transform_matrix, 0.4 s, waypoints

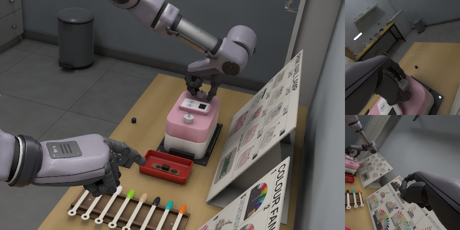R 329 -200 293, 36 33 -88, 64 60 48, 0, tips 32 78 95, 26 110 122, 5 41 64, -11 37 59, -27 36 54. L 328 462 115, 1 0 -100, 90 -43 1, 34, tips 15 -22 124, 23 -71 125, 5 -71 125, -11 -40 66, -27 -38 59. Base. Camera 539 -686 759, -21 82 -53, 95 30 10
right matrix: -0.681 0.640 0.355 0.329 0.732 0.597 0.327 -0.200 -0.003 0.483 -0.876 0.293; gripper: 0.000; thumb: 0.032 0.078 0.095; index: 0.026 0.110 0.122; middle: 0.005 0.041 0.064; ring: -0.011 0.037 0.059; little: -0.027 0.036 0.054
left matrix: 0.428 0.904 0.010 0.328 0.904 -0.428 0.003 0.462 0.007 0.008 -1.000 0.115; gripper: 0.034; thumb: 0.015 -0.022 0.124; index: 0.023 -0.071 0.125; middle: 0.005 -0.071 0.125; ring: -0.011 -0.040 0.066; little: -0.027 -0.038 0.059
base: 0.000 0.000 0.000

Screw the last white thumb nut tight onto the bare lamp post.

right matrix: -0.682 0.640 0.354 0.329 0.732 0.598 0.327 -0.200 -0.002 0.482 -0.876 0.293; thumb: 0.032 0.079 0.095; index: 0.027 0.110 0.122; ring: -0.011 0.037 0.058
left matrix: 0.187 0.982 0.004 0.327 0.982 -0.187 -0.003 0.463 -0.002 0.004 -1.000 0.117; gripper: 0.035; thumb: 0.015 -0.021 0.124; index: 0.023 -0.072 0.125; ring: -0.012 -0.040 0.064; little: -0.027 -0.038 0.060
